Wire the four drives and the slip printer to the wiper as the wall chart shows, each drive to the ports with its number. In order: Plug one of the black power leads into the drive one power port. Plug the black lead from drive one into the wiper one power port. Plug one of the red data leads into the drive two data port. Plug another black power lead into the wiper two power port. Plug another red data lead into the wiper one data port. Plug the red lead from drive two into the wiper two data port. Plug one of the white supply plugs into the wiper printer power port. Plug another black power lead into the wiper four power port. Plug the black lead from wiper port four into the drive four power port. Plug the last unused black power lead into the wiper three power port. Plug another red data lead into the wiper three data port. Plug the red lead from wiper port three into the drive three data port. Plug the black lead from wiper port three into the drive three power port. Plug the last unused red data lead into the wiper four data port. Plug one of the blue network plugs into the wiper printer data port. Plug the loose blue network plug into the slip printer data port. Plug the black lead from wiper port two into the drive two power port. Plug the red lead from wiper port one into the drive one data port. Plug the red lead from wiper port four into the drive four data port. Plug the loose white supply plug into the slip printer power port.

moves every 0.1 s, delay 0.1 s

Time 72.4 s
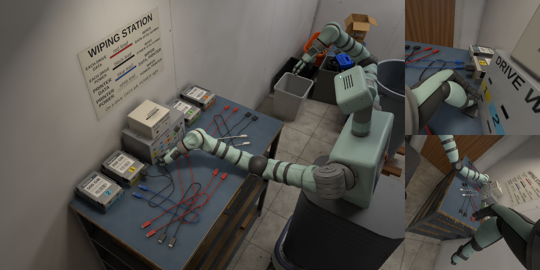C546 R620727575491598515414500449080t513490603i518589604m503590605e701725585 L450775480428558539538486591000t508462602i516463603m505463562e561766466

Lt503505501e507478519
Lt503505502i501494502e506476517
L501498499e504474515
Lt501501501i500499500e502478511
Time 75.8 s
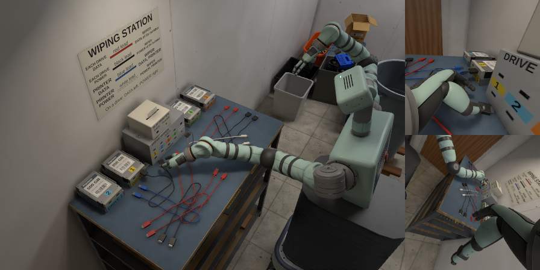C546 R620727575491598515414500449080t513490603i518589604m503590605e701725585 L457776476432559545555500583020t513483605i513438605m505463562e570774470

Le488521471
Le487519469
L500499498500500500500
hold
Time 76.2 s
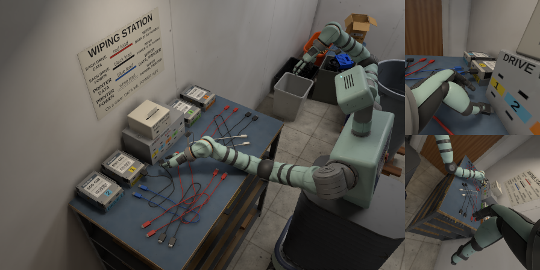C546 R621727575491598515414500449080t513490603i518589604m503590605e701725585 L457775476432558545555500583020t513483605i513438605m505463563e568778464

hold
hold
hold
hold
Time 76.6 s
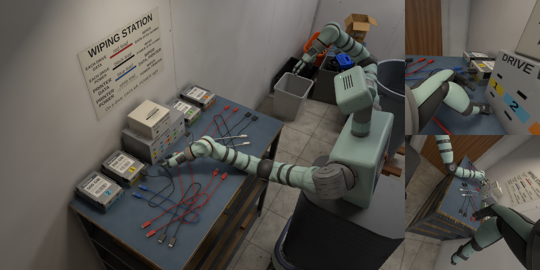C546 R620727575491598515414500449080t513490603i518589604m503590605e701725585 L457775477432558545556500583020t513483605i513438605m505463563e568778465

L500496498501500500500
L497484497503500502500e492498494
L493466496506500505500e484497486
R501498498 L492448496508500508500e476493480
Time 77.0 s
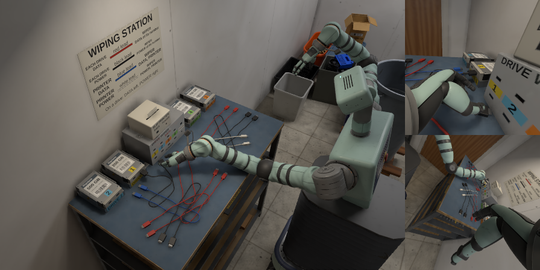C546 R620727575491598515414500449080t513490603i518589604m503590605e701725585 L455767476430554547555498583020t513483605i513438605m505463563e564777462

L494435498510502509500e470489474
L499430502509505509500e466486466
L506435507505507507500e464483459
L513449510501508503500e466479454
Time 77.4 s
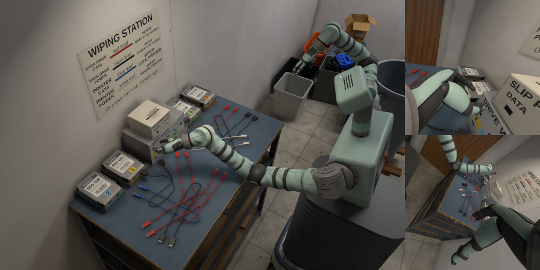C546 R620726575491598515414500449080t513490603i518589604m503590605e701725585 L454742477427540555559496581020t513483605i513438605m505463563e550771448

L517470510496508499500e470477451
L517491504491506495500e475475450
L514511495487503491500e480475451
L511523486485500490500e486476455
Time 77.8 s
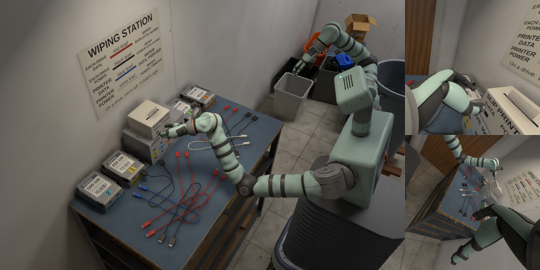C546 R620726575491598515414500449080t513490603i518589604m503590605e701725585 L461734480433550555565503576020t513483605i513438605m505463563e539761427

L508528479485497490500e491479462
L505525476487496490500e495482471
L504517481491497492500e497487482
L503508490496498496500e499492492
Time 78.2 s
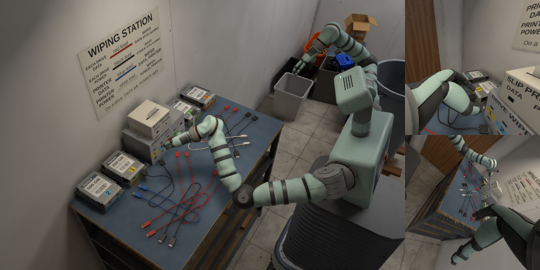C546 R620726575491598515414500449080t513490603i518589604m503590605e701725585 L464746471438567541562509578020t513483605i513438605m505463563e537754414

L501502496e500497499
hold
hold
hold
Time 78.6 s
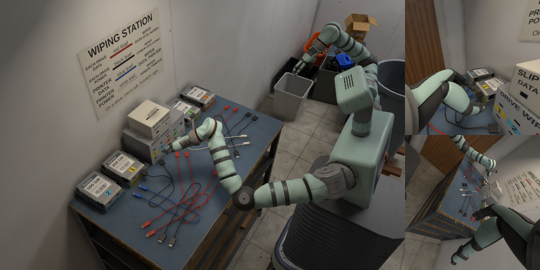C546 R620726575491598515414500449080t513490603i518589604m503590605e701725585 L464747470439568540561509579020t513483605i513438605m505463563e537753413

hold
hold
L502498500
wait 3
L499508497500504500500i500499500
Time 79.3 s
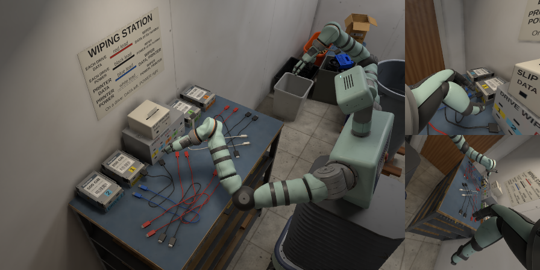C546 R620726575491598515414500449080t513490603i518589604m503590605e701725585 L464746471439568540561509579020t513483605i513438605m505463563e537753413

L497520495501509499500
L495528493503515498500
L494531492504519497500
L495532493504521497500
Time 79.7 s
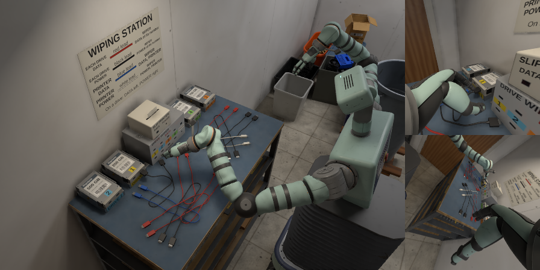C546 R620726575491598515414500449080t513490603i518589604m503590605e701725585 L462756470448568551574506567021t513484605i513437605m505463563e539757402

L496530493503520498500
L497525495503515498500
L498520497502510498500e504503489
L499511497501505499500
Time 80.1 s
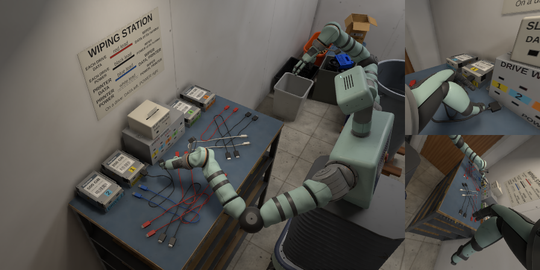C546 R620726574491598515414500449080t513490603i518589604m503590605e701725585 L461769468465568565588501547021t513484605i513437605m505463563e542759393

hold
hold
hold
L498501508502500501500
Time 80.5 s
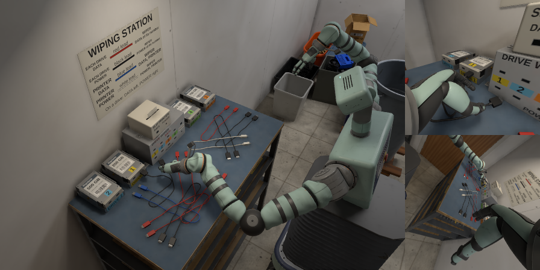C546 R620726575491598515414500449080t513490603i518589604m503590605e701725585 L460771468467568566590500544021t513484605i513437605m505463563e542759392

L493505517503500502500
L490508521504499503500
L490510521504498503500
L492513517
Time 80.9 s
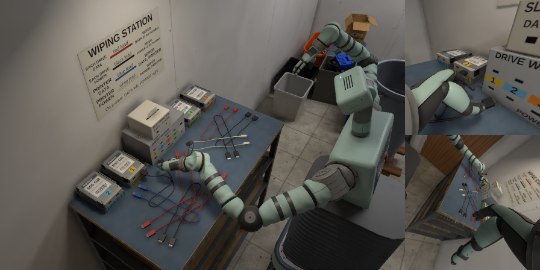C546 R620726575491598515414500449080t513490603i518589604m503590605e701725585 L456775476464563569589501545021t513484605i513437605m505463563e541763401

L495516512
L498514506
L500511501501500500500
L501506499
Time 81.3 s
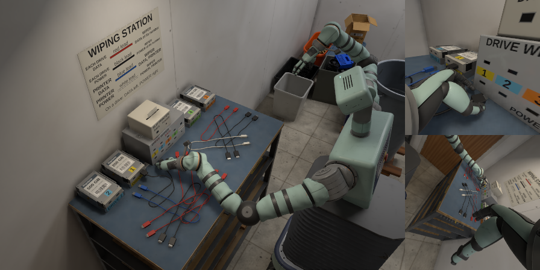C546 R620726575491598515414500449080t513490603i518589604m503590605e701725585 L454782480464562570589500546021t513484605i513437605m505463563e541766405

hold
hold
Lt499501500
Lt499497500i500502500
Lt499495500i500508500
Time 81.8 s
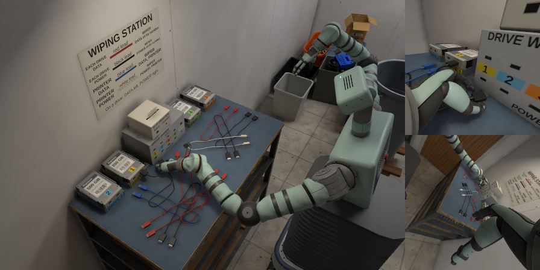C546 R620726575491598515414500449080t513490603i518589604m503590605e701725585 L455782480464562570589500546020t514483605i513437605m505463563e541766405

Li500511500
Lt499495500i500505500
Lt499495500i500505500
Lt499495500i500504500
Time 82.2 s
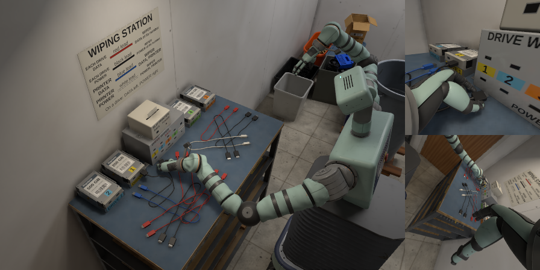C546 R620726575491598515414500449080t513490603i518589604m503590605e701725585 L455782480464562570589500546012t514479605i513444606m505463563e541766405

Lt499495500
Lt500492498i501509498m500500499
Lt500485495i502516494m500500497
Lt501482494i503518493
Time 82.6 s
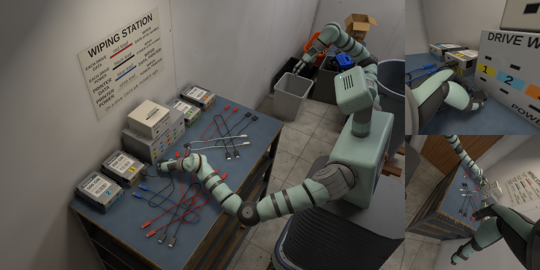C546 R620726575491598515414500449080t513490603i518589604m503590605e701725585 L455782480464562570589500546008t514476605i513447605m505463561e541766405

Lt500485495i502515494m500500497
Lt501481493i503518493m500500497
Lt501483494i502516494
Lt500489497i501510497m500500497
